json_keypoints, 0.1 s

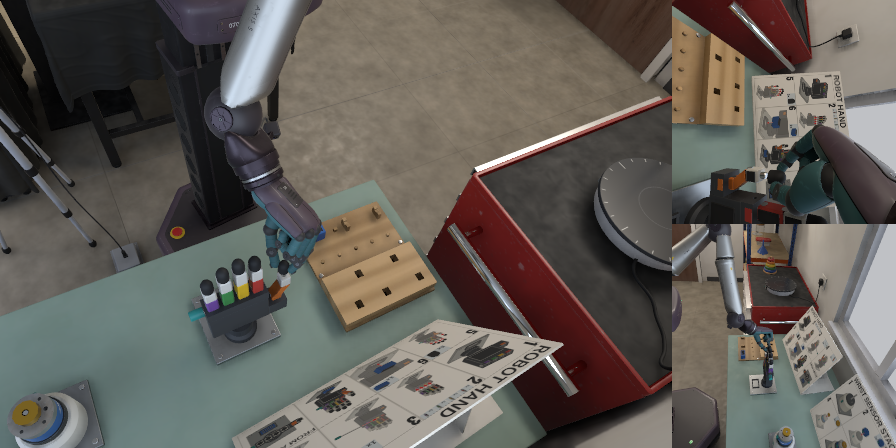R 532 -158 185, 32 -42 -85, 79 61 0, 6, tips 15 32 124, 16 59 126, 7 45 62, -10 42 56, -22 42 51. Base. Camera 816 -347 839, -39 38 -84, 57 81 11
{"arm": {"points": [494.1, -108.4, 287.5, 522.4, -166.2, 185.4, 542.6, -150.6, 185.4], "thumb": [15.2, 31.7, 124.2], "index": [16.1, 59.1, 125.9], "middle": [6.8, 45.3, 62.5], "ring": [-10.4, 42.3, 56.1], "little": [-21.7, 41.6, 51.2]}, "base": [0.0, 0.0, 0.000]}

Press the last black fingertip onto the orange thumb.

{"arm": {"points": [494.6, -108.4, 284.5, 525.3, -164.7, 182.6, 541.1, -152.5, 182.5], "thumb": [16.1, 43.1, 121.2], "index": [17.7, 47.9, 122.4], "middle": [6.8, 45.3, 62.4], "ring": [-10.7, 42.4, 55.9], "little": [-21.2, 41.5, 51.2]}, "base": [0.0, 0.1, 0.000]}
